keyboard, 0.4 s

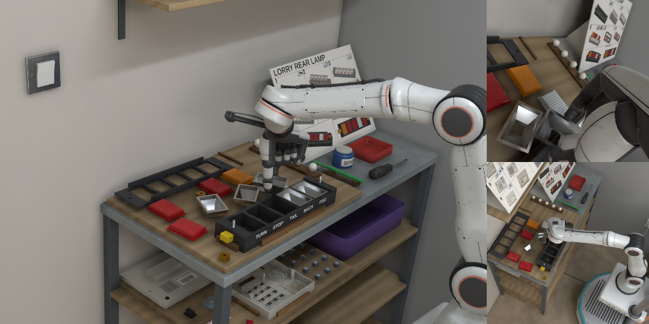R 136 856 1648, 0 100 3, 27 -3 96, 34, tips 21 28 177, 21 104 178, 9 63 97, -14 58 86, -31 57 78. Camera 969, 3 45 89, 100 -7 0

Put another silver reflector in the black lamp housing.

> a10 r3 s58 e16 x15
